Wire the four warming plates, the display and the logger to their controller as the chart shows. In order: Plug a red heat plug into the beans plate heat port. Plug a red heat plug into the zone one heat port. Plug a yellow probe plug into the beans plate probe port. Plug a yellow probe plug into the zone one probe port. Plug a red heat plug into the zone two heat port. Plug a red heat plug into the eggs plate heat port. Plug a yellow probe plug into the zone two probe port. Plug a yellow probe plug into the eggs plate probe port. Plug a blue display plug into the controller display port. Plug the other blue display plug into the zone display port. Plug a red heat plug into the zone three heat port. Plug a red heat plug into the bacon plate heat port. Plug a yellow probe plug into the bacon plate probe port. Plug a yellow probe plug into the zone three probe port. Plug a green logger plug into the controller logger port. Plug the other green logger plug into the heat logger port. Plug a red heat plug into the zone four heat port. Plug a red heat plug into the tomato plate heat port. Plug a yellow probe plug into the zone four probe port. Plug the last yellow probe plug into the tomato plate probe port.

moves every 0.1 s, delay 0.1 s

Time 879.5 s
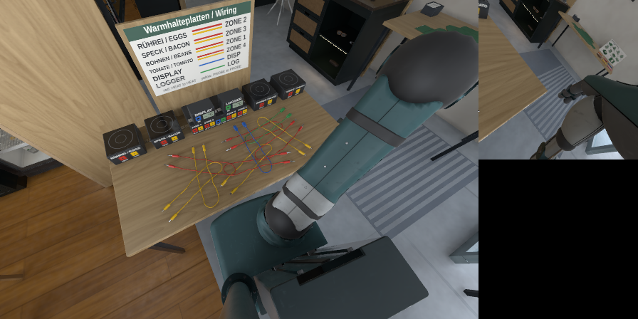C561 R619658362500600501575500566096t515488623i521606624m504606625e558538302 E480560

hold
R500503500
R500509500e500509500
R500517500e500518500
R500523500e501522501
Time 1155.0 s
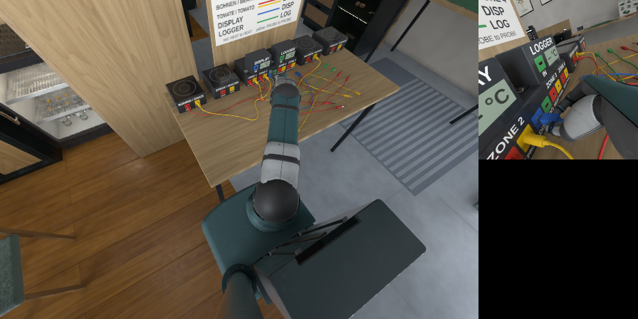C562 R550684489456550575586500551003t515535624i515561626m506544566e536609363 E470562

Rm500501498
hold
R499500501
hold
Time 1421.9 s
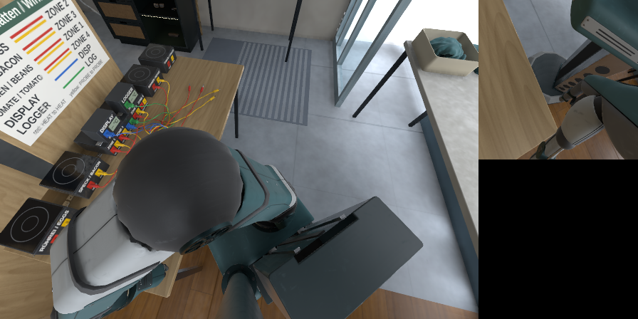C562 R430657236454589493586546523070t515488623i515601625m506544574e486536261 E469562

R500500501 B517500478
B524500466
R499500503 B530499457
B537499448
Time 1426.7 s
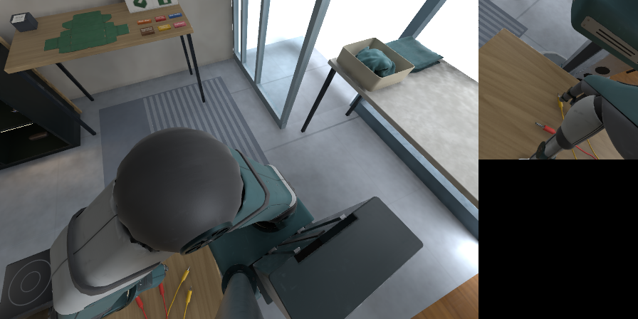C562 R430657236454589493586546524070t515488623i515601625m506544574e486536261 E469562

E522500
E545500
E570500
E595500
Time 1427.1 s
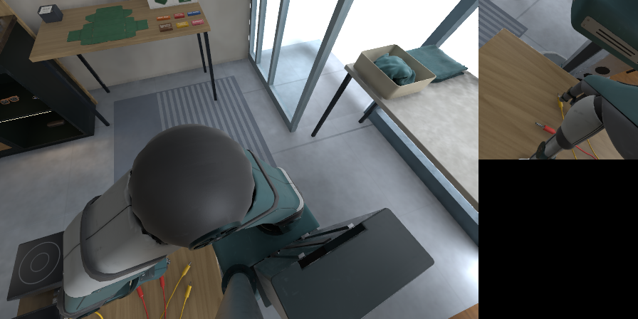C562 R431657247454589500588546509070t515488623i515601625m506544574e491536263 E478562

E618500
E638500
E654500
E665500
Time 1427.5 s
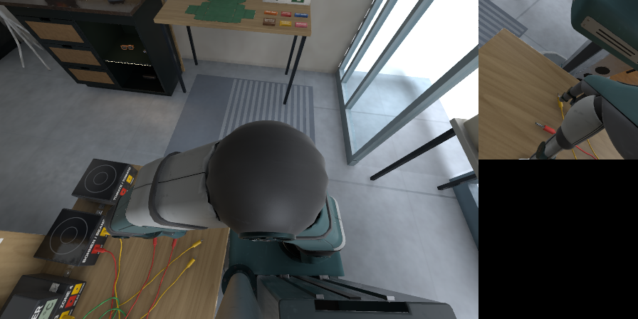C562 R446657276459589522583546468070t515488623i515601625m506544574e506536262 E506562

E673500
E675500
E674500
E667500
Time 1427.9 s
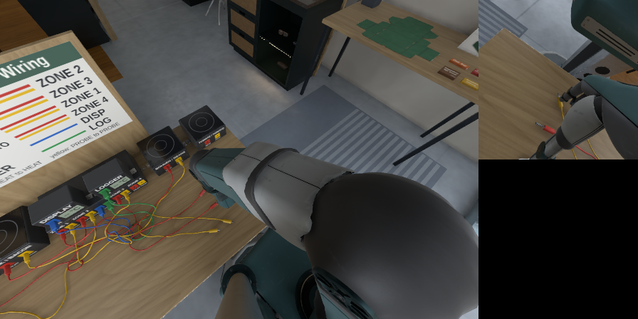C562 R496657300489589545530546416070t515488623i515601625m506544574e526536246 E555562

E657500
E641500
E623500
E601500
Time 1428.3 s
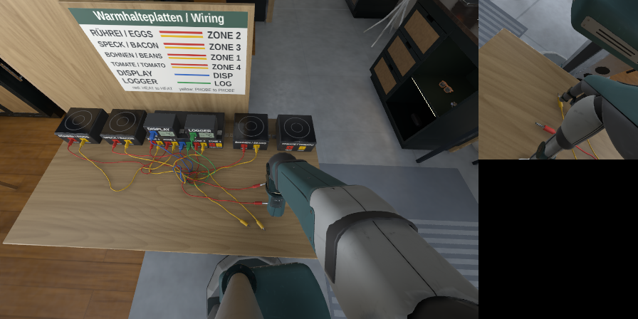C562 R538657287519589542473546415070t515488623i515601625m506544574e528536226 E592562

E576500
E549500
hold
hold
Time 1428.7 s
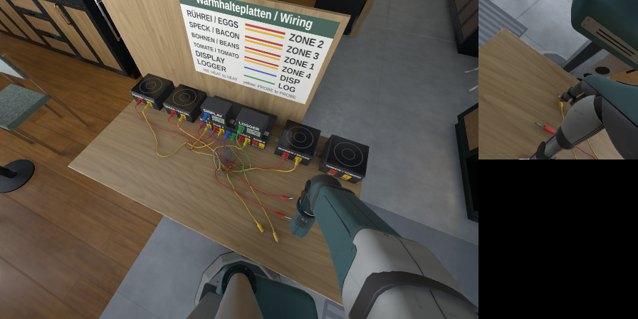C562 R551657275529589536452546425070t515488623i515601625m506544574e526536218 E607562

hold
hold
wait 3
R497504509496499501500t500514501i500489500
R494508519492497503500
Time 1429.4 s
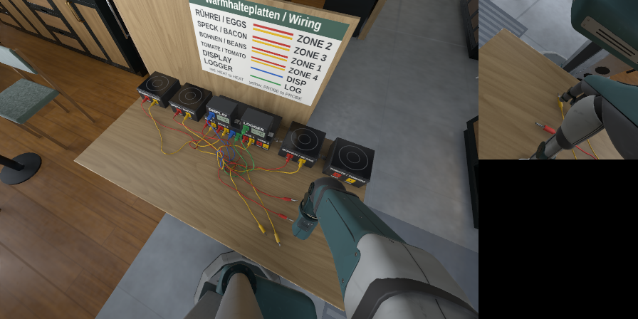C562 R552657274530589535451546426070t515488623i515601625m506544574e525536218 E608562

R491514532488495504500t500512500i500490499
R488518541484494505500t500508496i500491488
R487519547482494505500t500510490i500488482
R487521548482494505500t500512483i500490484
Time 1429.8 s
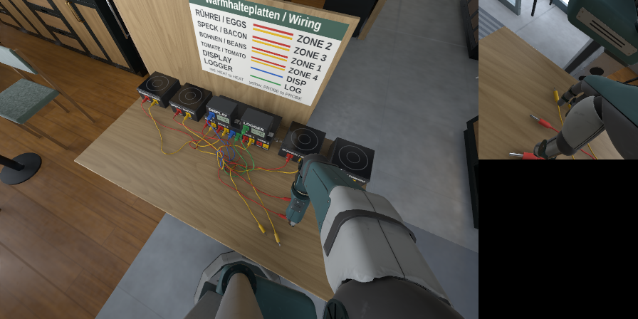C562 R547662286523595520454529416047t516503624i515587623m506544574e527548236 E608562

R487526542483495504500t500510486i501491492
R489531533487496503500t501511491i502490498
R493535521492497502500t501510497i501495500
R497536509t501505499i501495500
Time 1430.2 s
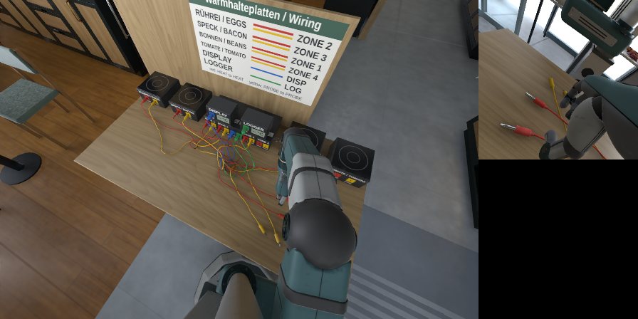C562 R541675304516599494460501408023t516519607i517571607m506544574e527582260 E608562

R500530503500500500500
R500520501
R500510500t500501500
hold
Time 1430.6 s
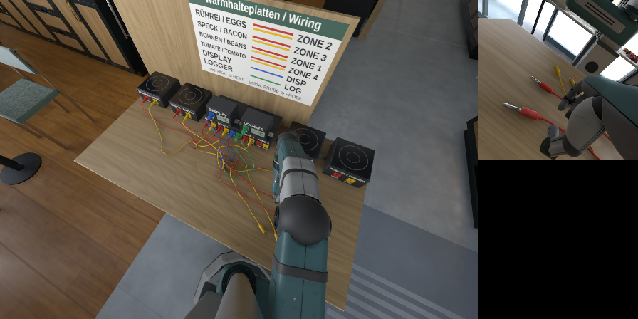C562 R541686306516598493461500408018t517523606i518568607m506544574e527590262 E608562

Rt500503500
Rt500500499i500498500
R501500500t500502500i499500500
R507502497500501500500t500503499i500497499m500500499
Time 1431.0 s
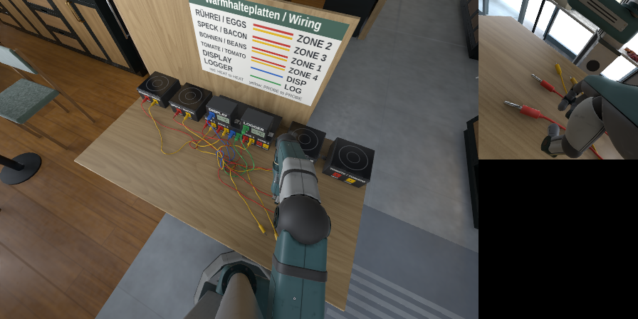C562 R541687306516598493461500408016t517525606i518567607m506544574e527590262 E608562

R513504494500503500500t500502500i500501500m499500500
R518507492500505500500
R519510492500505500500m500500501
R514513494500503500500
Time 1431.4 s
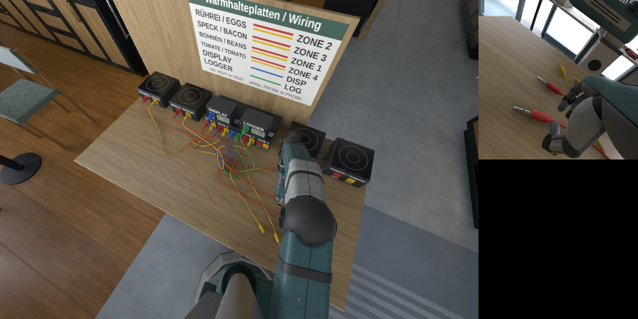C562 R546689304516598492457500410013t517527606i517567607m506543574e530590262 E608562

R506514497500502500500
R502513498
R500511500t500504500i500495500
R499507500
